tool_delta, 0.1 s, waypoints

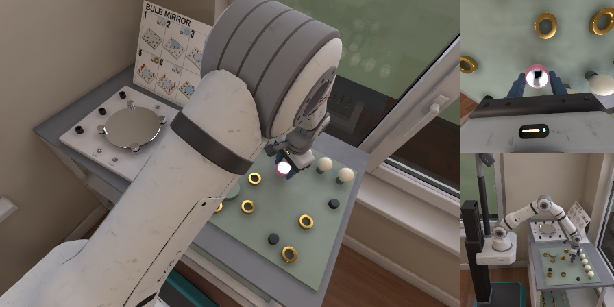R 221 616 375, 1 100 1, -49 0 87, 49. Base. Camera 671, 7 82 56, 100 -8 0

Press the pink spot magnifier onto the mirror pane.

R510518480500501500490 B500500500
